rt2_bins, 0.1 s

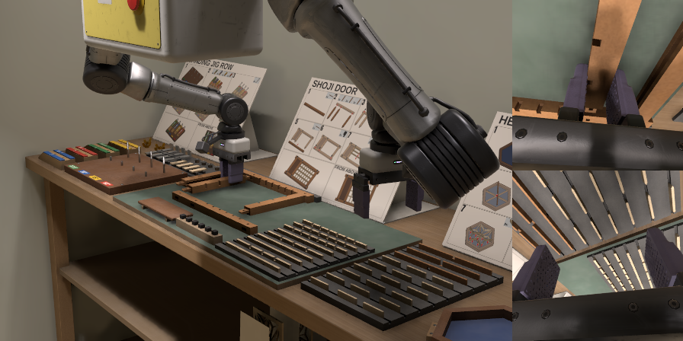R 304 -220 153, 0 0 -100, -96 26 0, 94. L 419 432 38, 0 0 -100, 1 100 0, 23. Base. Camera -652 -1125 581, 57 78 -27, 80 -59 -1

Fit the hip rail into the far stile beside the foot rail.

0 128 128 128 128 128 128 0 130 127 127 128 128 128 254 128 128 128
